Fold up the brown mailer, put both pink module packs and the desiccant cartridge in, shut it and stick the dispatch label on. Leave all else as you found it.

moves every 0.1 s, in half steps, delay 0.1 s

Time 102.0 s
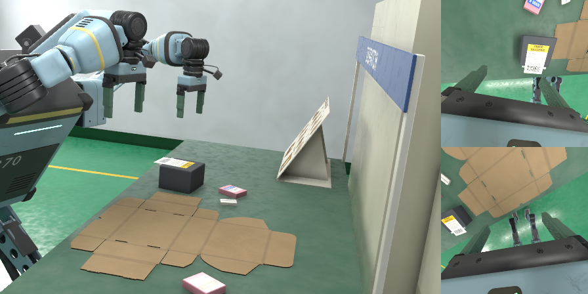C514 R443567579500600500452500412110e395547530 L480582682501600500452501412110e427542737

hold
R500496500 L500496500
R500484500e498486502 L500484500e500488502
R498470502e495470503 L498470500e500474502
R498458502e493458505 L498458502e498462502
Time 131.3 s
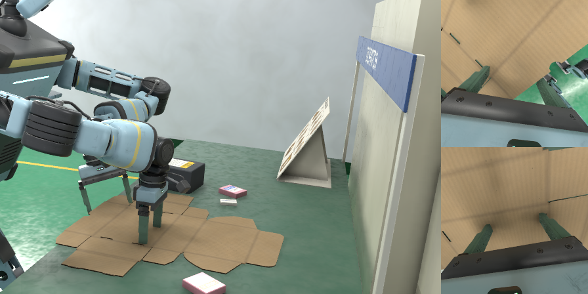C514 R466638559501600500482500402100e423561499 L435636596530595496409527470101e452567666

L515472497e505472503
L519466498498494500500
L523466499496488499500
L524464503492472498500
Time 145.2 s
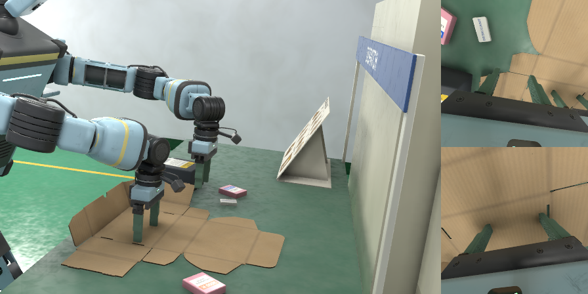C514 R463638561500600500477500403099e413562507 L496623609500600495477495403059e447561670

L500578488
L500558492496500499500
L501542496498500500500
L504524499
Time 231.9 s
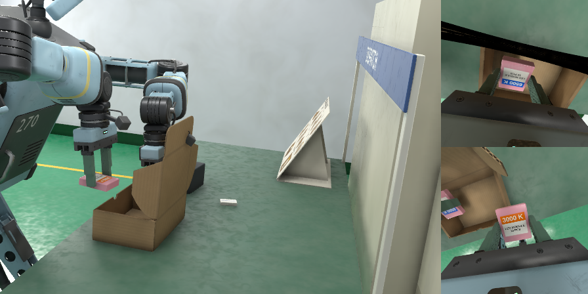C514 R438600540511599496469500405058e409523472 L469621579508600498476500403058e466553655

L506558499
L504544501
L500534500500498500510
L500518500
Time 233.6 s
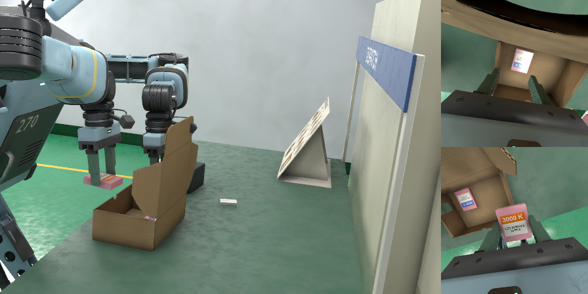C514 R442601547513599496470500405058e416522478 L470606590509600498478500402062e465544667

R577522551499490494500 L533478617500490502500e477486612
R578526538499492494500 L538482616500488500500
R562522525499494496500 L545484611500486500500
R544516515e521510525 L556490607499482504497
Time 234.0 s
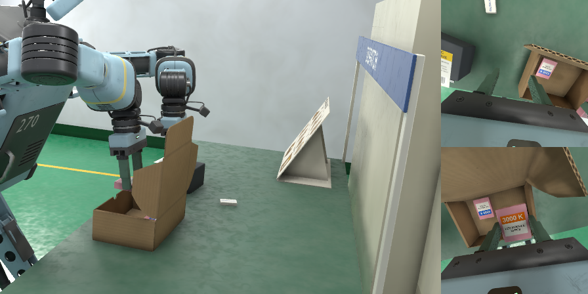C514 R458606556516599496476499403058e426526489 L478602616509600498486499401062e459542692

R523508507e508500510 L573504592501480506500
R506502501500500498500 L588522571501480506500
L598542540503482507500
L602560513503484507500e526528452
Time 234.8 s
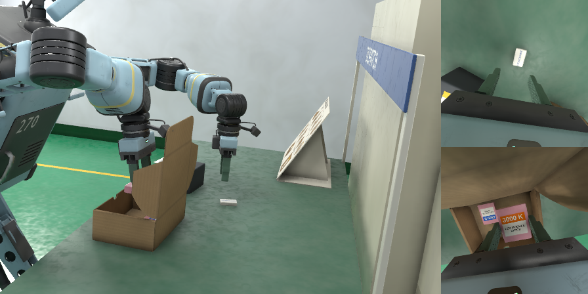C514 R461607556517598496476500403058e427526490 L515620630499600500507500400059e462553684

L524520491
hold
hold
hold
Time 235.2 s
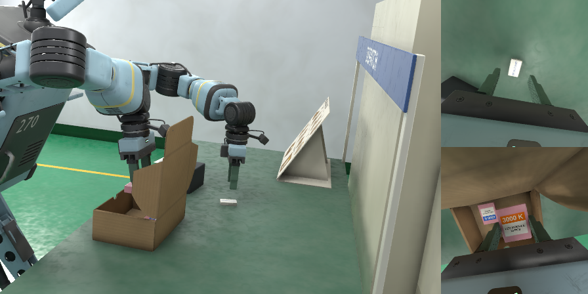C514 R461607557517598496477500403058e427526490 L518622629500600500507500400059e463555680

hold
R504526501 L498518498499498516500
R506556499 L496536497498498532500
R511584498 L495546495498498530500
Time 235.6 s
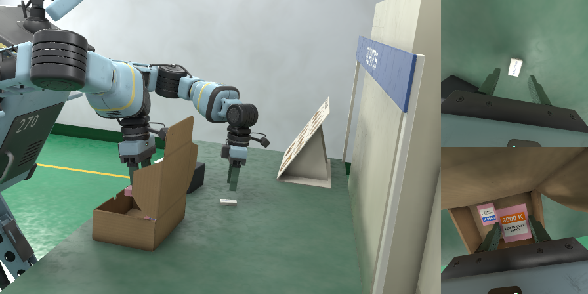C514 R461613557517598496476500403058e429530491 L518626629488599499508500400059e464558675

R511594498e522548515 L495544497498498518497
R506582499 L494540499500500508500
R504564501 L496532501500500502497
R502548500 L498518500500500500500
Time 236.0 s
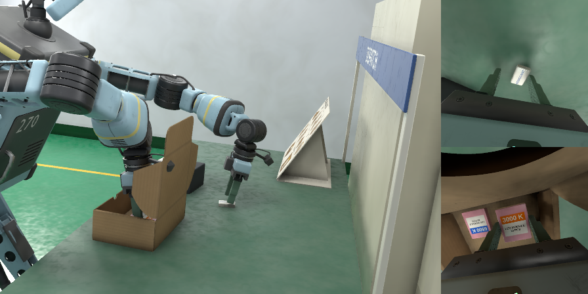C514 R463631556517598496477500403058e433540494 L517634628479598498509499400052e464564668

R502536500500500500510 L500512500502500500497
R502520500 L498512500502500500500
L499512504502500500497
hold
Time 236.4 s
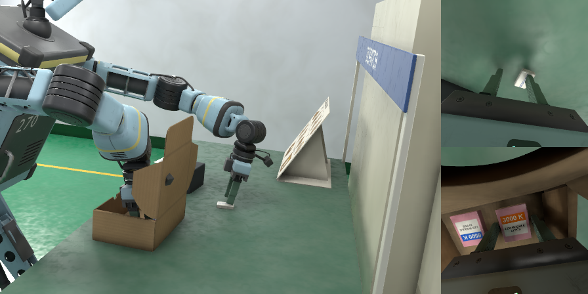C514 R463636556517598496477500403068e434543495 L517634627480598497509498400046e464564668

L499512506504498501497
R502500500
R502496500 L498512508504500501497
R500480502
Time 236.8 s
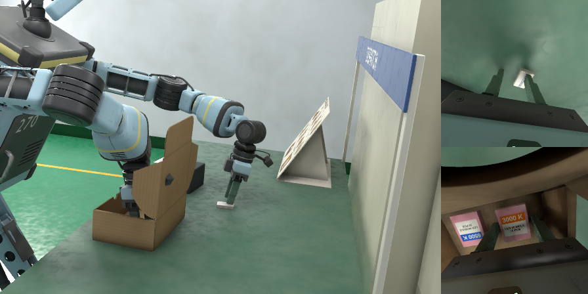C514 R463636556517598496477500403068e434543495 L517634627480598497509498400042e464564668

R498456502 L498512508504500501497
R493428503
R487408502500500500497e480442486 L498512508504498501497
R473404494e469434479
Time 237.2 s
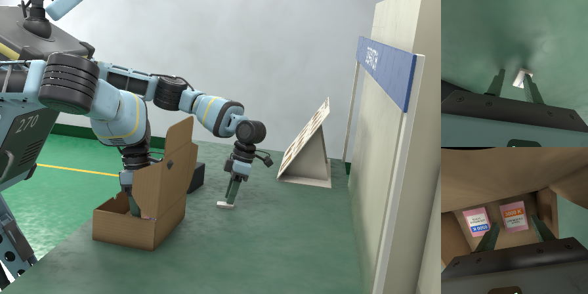C514 R461621557517598496476500403065e431534492 L517634627480598496509498400037e464564668

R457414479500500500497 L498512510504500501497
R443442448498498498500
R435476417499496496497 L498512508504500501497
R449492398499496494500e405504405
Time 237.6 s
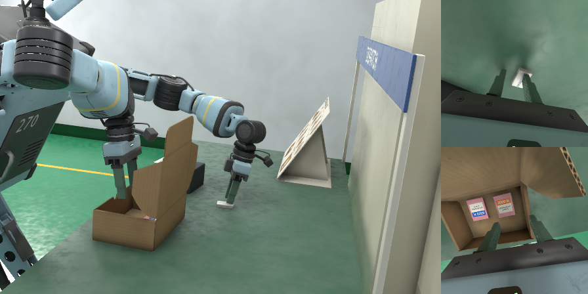C514 R449608546520598496478500402059e418526479 L517634627480598496509498400033e464564668

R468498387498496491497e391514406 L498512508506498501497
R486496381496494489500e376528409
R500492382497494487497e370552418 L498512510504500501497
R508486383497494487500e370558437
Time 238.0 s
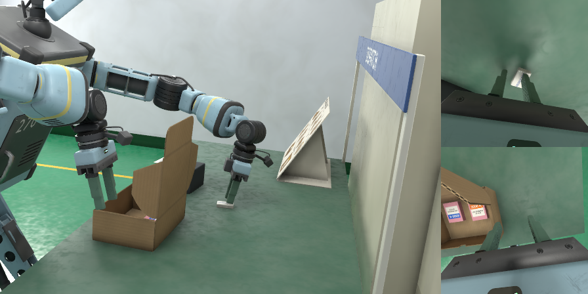C514 R445607520528596496482501402053e392533459 L517634627480598497509498400029e464564668

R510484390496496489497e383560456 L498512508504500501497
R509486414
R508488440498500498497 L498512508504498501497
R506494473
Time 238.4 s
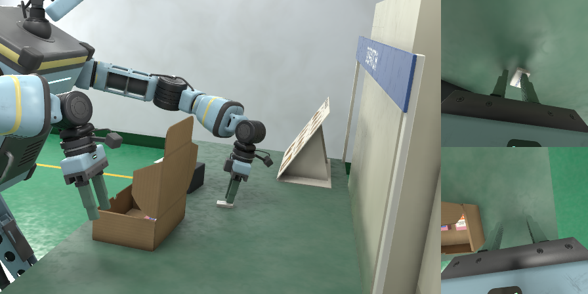C514 R447604501534594495484501401047e372542452 L517634627480598497509498400025e464564669

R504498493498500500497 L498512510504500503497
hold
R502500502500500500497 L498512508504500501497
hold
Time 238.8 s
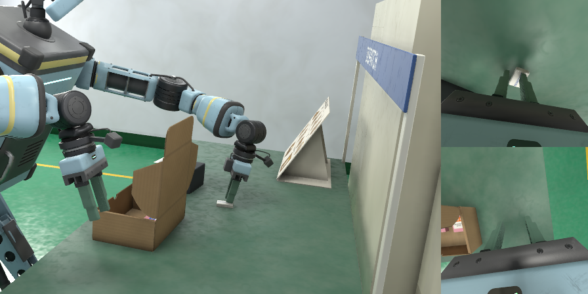C514 R447604500534594495484500401041e371543452 L517634627480598497509498400020e464564668

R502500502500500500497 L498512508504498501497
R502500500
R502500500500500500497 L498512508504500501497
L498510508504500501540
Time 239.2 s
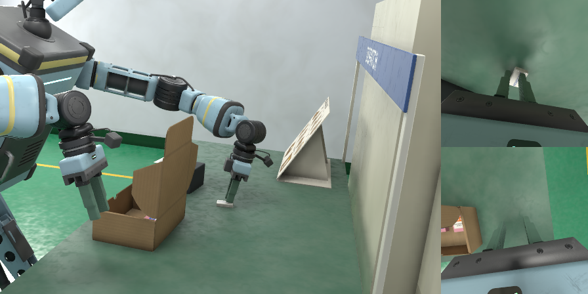C514 R447604500534594495484500401035e371543452 L517634627480598497509499400016e464564668

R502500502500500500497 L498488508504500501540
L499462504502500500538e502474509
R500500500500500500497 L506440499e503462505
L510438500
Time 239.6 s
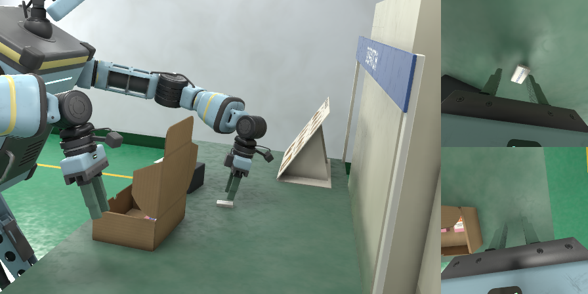C514 R448603500534594495484500401029e371542452 L518626628480598498509500400060e465559670

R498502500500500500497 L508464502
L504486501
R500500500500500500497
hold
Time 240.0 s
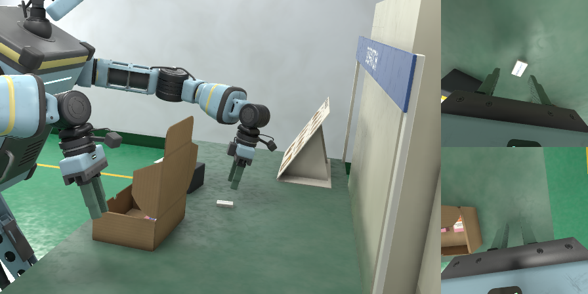C514 R447604500534594495484500401023e371543452 L518622628480598498509500400060e465557669

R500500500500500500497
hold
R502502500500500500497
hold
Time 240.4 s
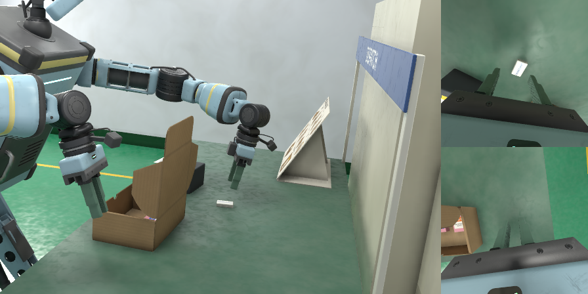C514 R447604500534594495484500401017e371543452 L518622628480598498509500400060e465557669

R500500500500500500497 L495510495500506500500
L487526483500516500500
R498500500500500500497 L482540480500520500500
L483546482500516500500
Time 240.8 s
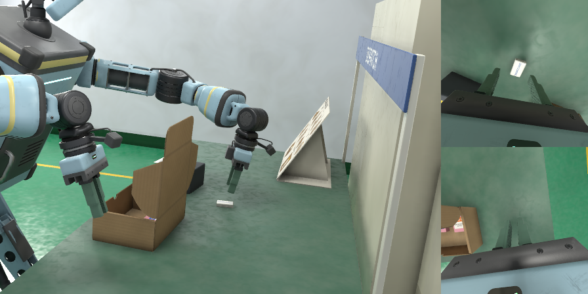C514 R447604500534594495484500401011e371543452 L516626625480598500499500400060e465559668

R500500500500500500497 L487546491500510500497
L493540496
R502500500500500500497 L496528499500502500497
L500512500
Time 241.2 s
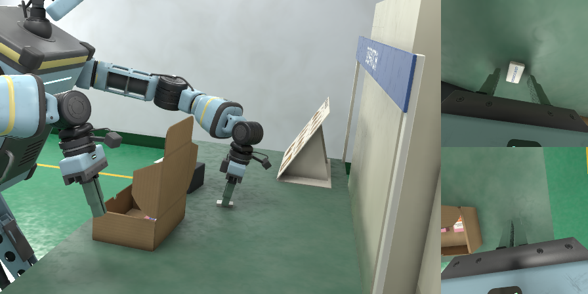C514 R447603500534594495484500401000e371543452 L514635624480598501495500400054e465564667

L500504500500500500497
hold
L500500500500500500497
hold
